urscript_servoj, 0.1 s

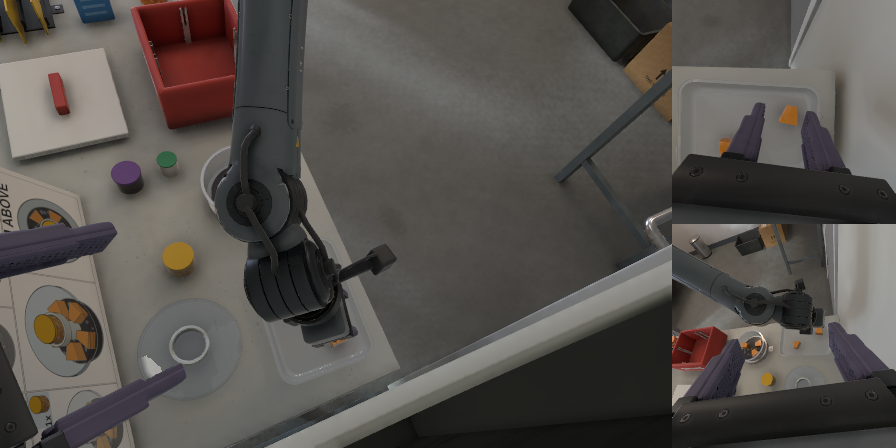R joints 67 25 -106 93 -22 16 -120, 375 106 1193, -22 81 -55, 97 15 -17, 94. L joints 1 15 -32 64 23 -66 -89, 371 320 891, 7 41 -91, 99 -16 0, 42. Torso joints 772. Camera 485 156 1497, -36 31 -88, 39 91 16
servoj([1.1746, 0.4333, -1.8557, 1.6291, -0.3825, 0.2856, -2.0876]) # right
rq_move(0) # right
servoj([0.0250, 0.2626, -0.5571, 1.1254, 0.4049, -1.1435, -1.5450]) # left
rq_move(141) # left
set_torso([0.772])

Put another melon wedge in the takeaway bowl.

servoj([1.1743, 0.4340, -1.8560, 1.6300, -0.3827, 0.2858, -2.0875]) # right
servoj([0.0690, 0.2386, -0.5352, 1.0187, 0.3324, -1.0609, -1.5520]) # left
